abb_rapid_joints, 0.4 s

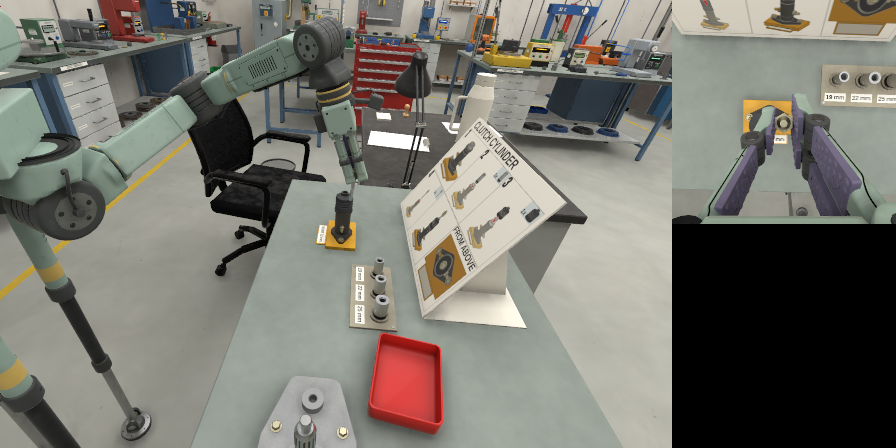R joints -44 108 65 94 80 96 -32, 769 -83 189, 31 -13 -94, -40 -92 0, 14. Torso joints 590. Camera 479 -664 485, 34 76 -55, 93 -36 6
MoveAbsJ [-43.6,107.5,64.9,93.7,80.3,96.2,-32.1], vmax, fine, tool0;
g_MoveTo 13.9;
Set_torso [589.7];

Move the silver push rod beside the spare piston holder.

MoveAbsJ [-37.3,107.9,69.5,93.9,82.8,93.3,-40.0], vmax, fine, tool0;
g_MoveTo 0.0;
